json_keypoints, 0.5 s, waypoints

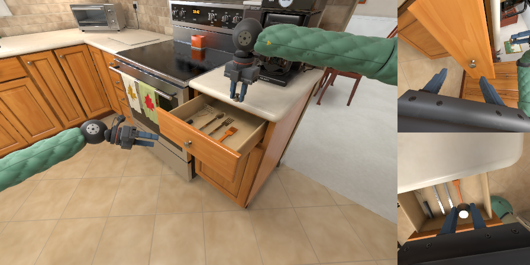R 722 -178 231, 1 0 -100, -71 -71 -1, 30. L 658 157 75, 14 -91 -38, -41 -41 82, 75. Camera 146 -3 550, 76 -4 -65, -5 -100 0
{"right": {"points": [720.8, -178.5, 350.5, 739.2, -160.8, 230.7, 704.0, -195.9, 230.4]}, "left": {"points": [641.1, 266.3, 121.0, 638.2, 137.5, 113.9, 677.1, 176.1, 35.9]}}

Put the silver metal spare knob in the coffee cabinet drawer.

{"right": {"points": [692.9, -174.7, 188.3, 707.1, -160.2, 68.4, 678.8, -188.4, 68.3]}, "left": {"points": [641.2, 266.1, 121.0, 638.3, 137.2, 113.9, 677.2, 175.9, 35.9]}}
